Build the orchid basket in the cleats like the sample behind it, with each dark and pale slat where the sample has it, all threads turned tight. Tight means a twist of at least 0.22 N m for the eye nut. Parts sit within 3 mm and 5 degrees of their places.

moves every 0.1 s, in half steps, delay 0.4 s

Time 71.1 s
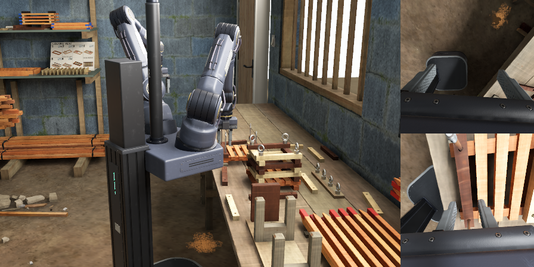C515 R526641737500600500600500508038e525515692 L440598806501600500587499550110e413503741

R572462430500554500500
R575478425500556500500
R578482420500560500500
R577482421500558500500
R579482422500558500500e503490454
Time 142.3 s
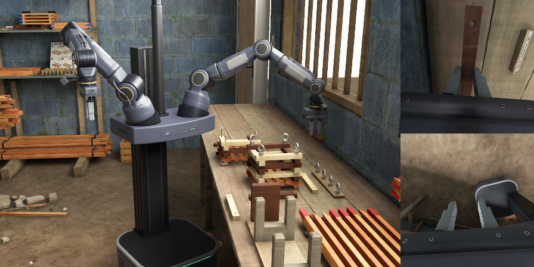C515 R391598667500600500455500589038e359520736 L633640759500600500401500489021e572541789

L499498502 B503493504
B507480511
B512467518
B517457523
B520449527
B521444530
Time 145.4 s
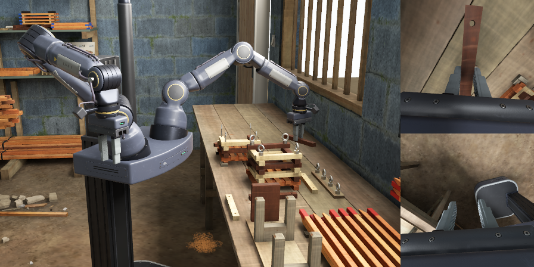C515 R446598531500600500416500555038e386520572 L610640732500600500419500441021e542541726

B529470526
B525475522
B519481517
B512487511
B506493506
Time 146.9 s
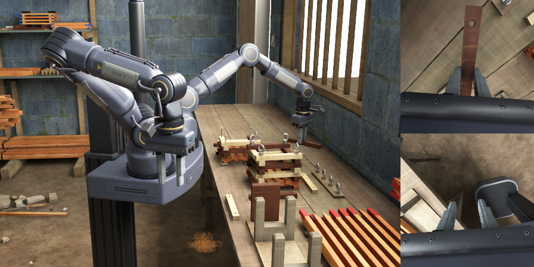C515 R485598498500600500408500539038e416520530 L611640724500600500431500428021e546541708

L424454522500474500500
L407460530500468500500
L398464532500466500500
L398468532499464502500
L399470530497464501500
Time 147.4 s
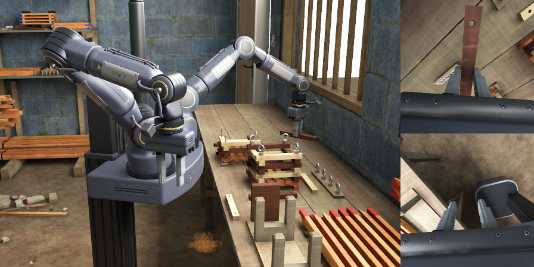C515 R485598498500600500408500539038e416520530 L602630727500600501439501420021e537530709

L398476532500464500500
L396484533500464500500
L396490533499466502500
L396492533499464502500
L402494530500466500500
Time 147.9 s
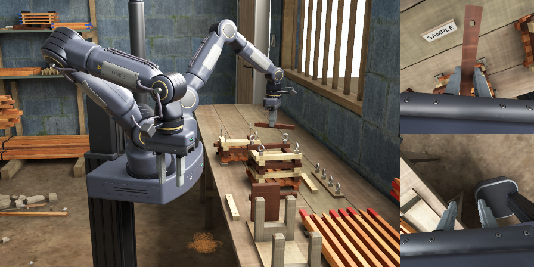C515 R485598498500600500408500539038e416520530 L574621736501600500470501405021e518515709

L411496528500470500500
L428496523499476502500
L450496515499482502500
L474498507
L491498503502498501500
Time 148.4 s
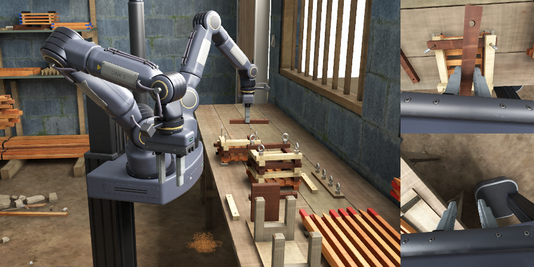C515 R485598498500600500408500539038e416520530 L547620744501600500501500400021e503508707

hold
L502500501500500500500
hold
hold
hold
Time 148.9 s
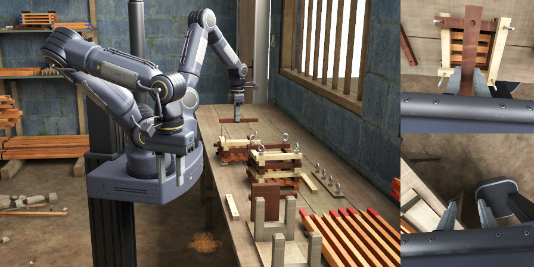C515 R485598498500600500408500539038e416520530 L540619746500600500510500400021e500506706

L498498499
L497500508
L498502522
L494504539
L491506551
L491510554
L492512549
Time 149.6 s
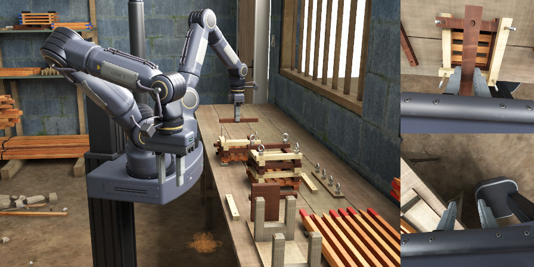C515 R485598498500600500408500539038e416520530 L540620748500600500510500400021e501507707

L493514536
L495516518
L498514506
L499512502
L500510500
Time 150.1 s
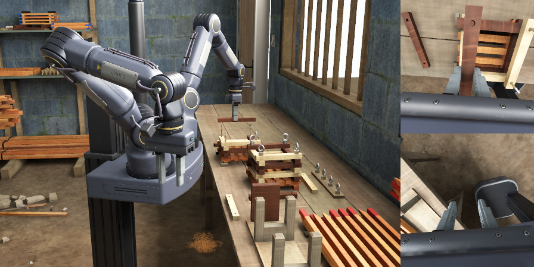C515 R485598498500600500408500539038e416520530 L538623761500600500510500400021e506512713

L498512499
L498510499
hold
L500500500
hold
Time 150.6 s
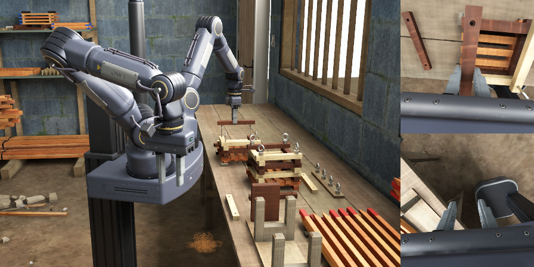C515 R485598498500600500408500539038e416520530 L538627762500600500510500400021e508513714

hold
L500518500
L500540500
L498552499
L498550499
L498540499
L500528500501500498517
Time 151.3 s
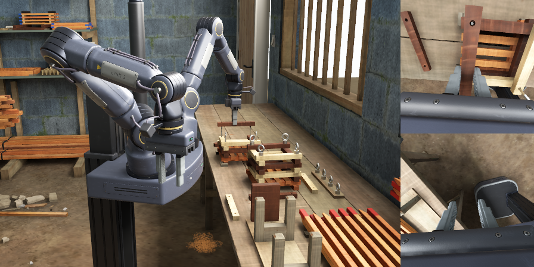C515 R485598498500600500408500539038e416520530 L538630762500600500510500400021e510516716

L500514500
hold
hold
hold
hold
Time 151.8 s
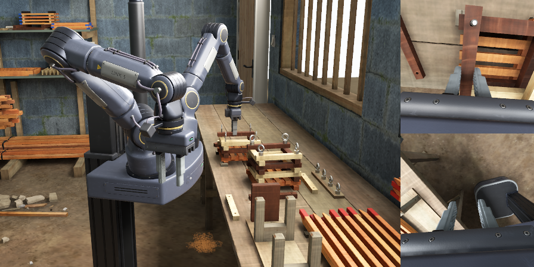C515 R485598498500600500408500539038e416520530 L538641762500600500510500400021e514521720

L498476503500498500500
L496456509
L493454536500494500500
L489468565500488500500
L486494584500484500500
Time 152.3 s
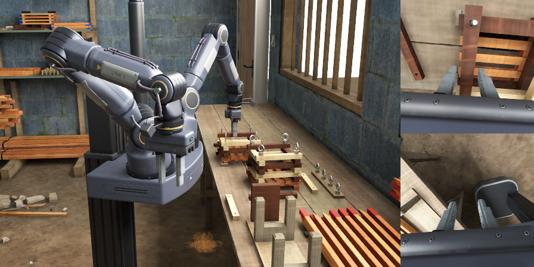C515 R485598498500600500408500539038e416520530 L538640762500600500510500401038e513520720

L486520588500482500500
L485542586500484500500
L486554577500486500500
L489554569500486500500
L489550562500488500500
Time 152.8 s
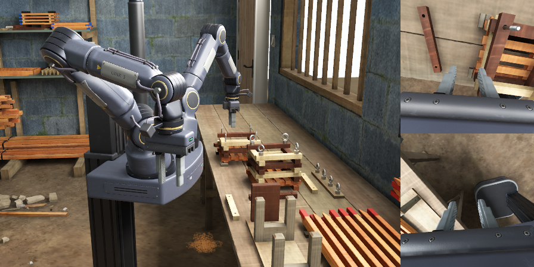C515 R485598498500600500408500539038e416520530 L535635779500600500522500402038e513524725

L491540547503492499500
L494526532503494499500
L496512517
hold
hold
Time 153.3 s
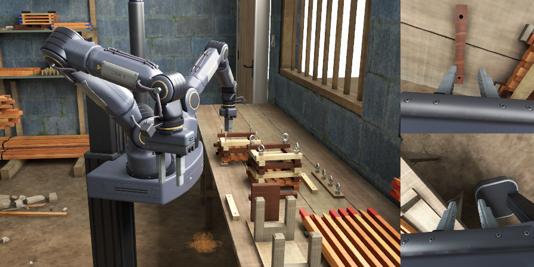C515 R485598498500600500408500539038e416520530 L532649797500600500533500405038e515542738

hold
L503514502
L506530502
L506544502
L504548500
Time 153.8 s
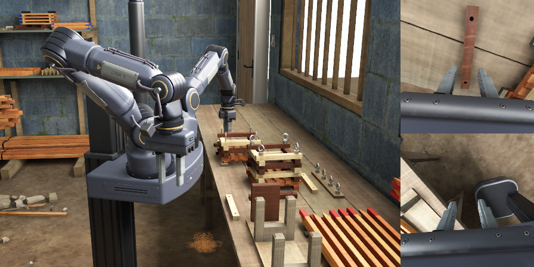C515 R485598498500600500408500539038e416520530 L531650799500600500534500406038e515544739

L503544499
L502530501
L500516500
hold
hold
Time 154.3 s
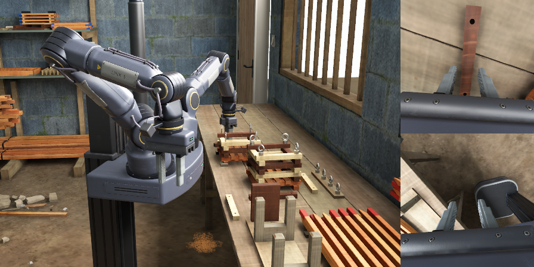C515 R485598498500600500408500539038e416520530 L533662800500600500534500406038e517553742

hold
L498498499500500500462
hold
hold
hold
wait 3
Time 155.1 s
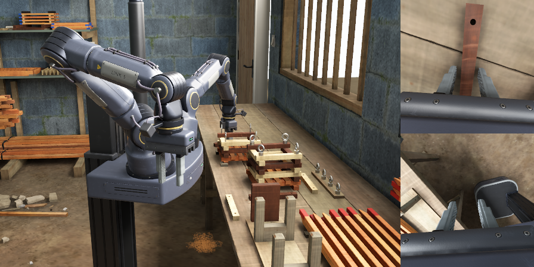C515 R485598498500600500408500539038e416520530 L533664800500600500534500406038e517554742

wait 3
L499474497
L500448493500496500500
L499424483500488500500
L498414470500482500500
L496406462500476500500
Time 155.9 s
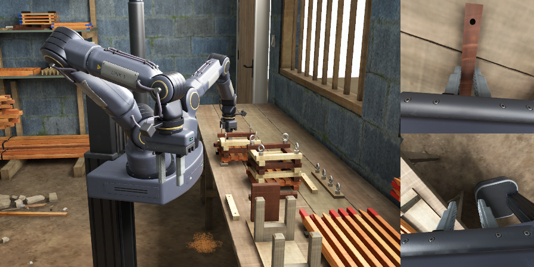C515 R485598498500600500408500539038e416520530 L533662800500600500534500406021e517553742

L498404456498472499500
L496406455497472501500
L497406450499470502500
L498416441500464500500
L495432430500456500500
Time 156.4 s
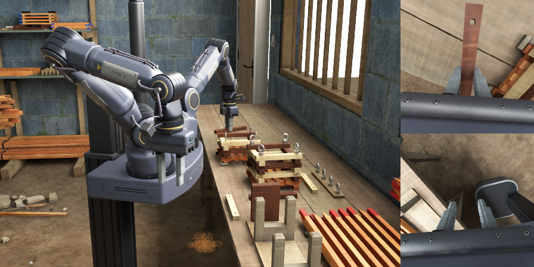C515 R485598498500600500408500539038e416520530 L533639792500600501551500414021e515533732

L495460416498446499500
L494484403498436499500
L494496399499434502500
L495498397499434502500
L496500402500436500500
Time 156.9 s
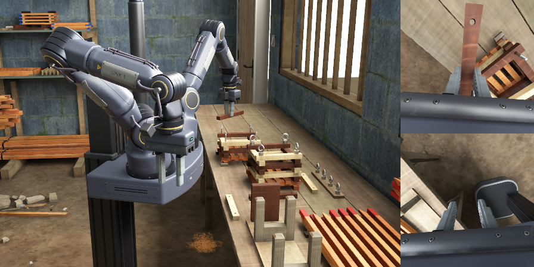C515 R485598498500600500408500539038e416520530 L532620774501600501580500440021e509514715

L495500416498444499500
L496500433498454499500
L497500453500468500500
L499500476499482502500
hold
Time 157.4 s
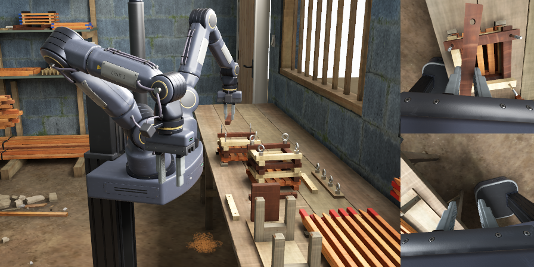C515 R485598498500600500408500539038e416520530 L531619747500600500600500495021e499504703

hold
L499498502
L497500501
L487504499
L476508496
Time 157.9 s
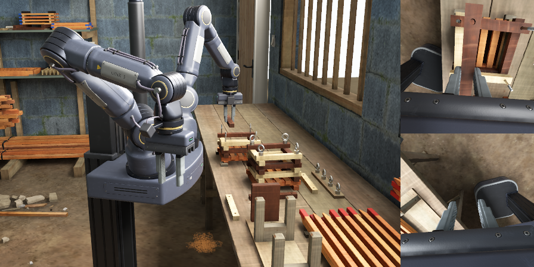C515 R485598498500600500408500539038e416520530 L531619741500600500599500510021e496503701

L472512499
L475516498
L484518499
L491518499
L497514501
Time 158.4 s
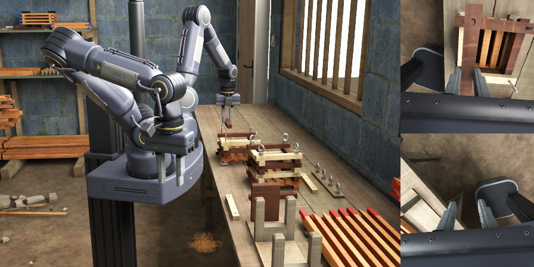C515 R485598498500600500408500539038e416520530 L527621740500600500599500510021e495503701

L500510500
L500510500
L500512500
L500508500
hold
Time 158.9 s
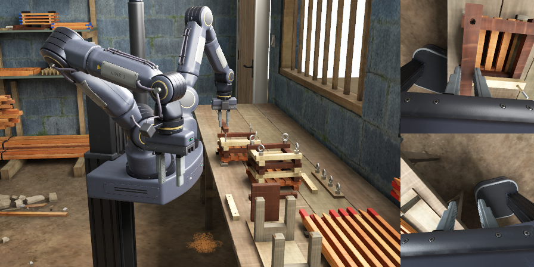C515 R485598498500600500408500539038e416520530 L524625740500600500599500510021e498504702

hold
L500522500
L499544502
L499546502
L500534500500500500517
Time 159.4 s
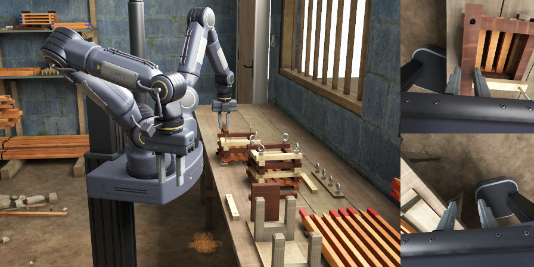C515 R485598498500600500408500539038e416520530 L525627740500600500599500510021e499505703

L498518499
hold
hold
hold
hold
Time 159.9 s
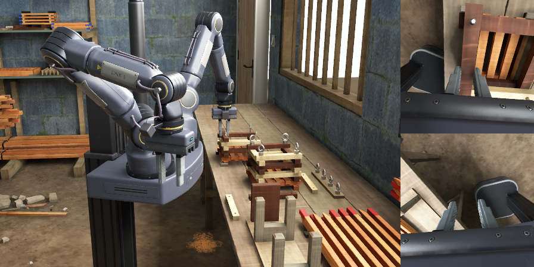C515 R485598498500600500408500539038e416520530 L525637740500600500599500510021e508509707

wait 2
L501476498500502500500
L504450493500504500500
L517434478501516498500
L530432457500530500500
L543442437500544500500
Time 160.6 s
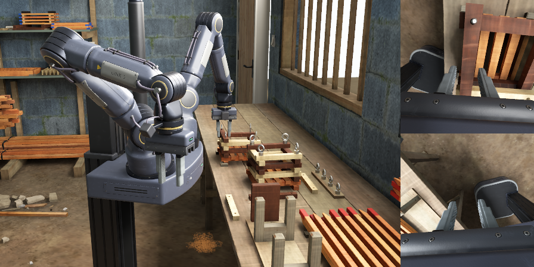C515 R485598498500600500408500539038e416520530 L525635740500600500600500510038e506508706

L549458424500552500500
L553468415500560500500
L550474411500562500500
L544476410499562502500
L542476406497566501500
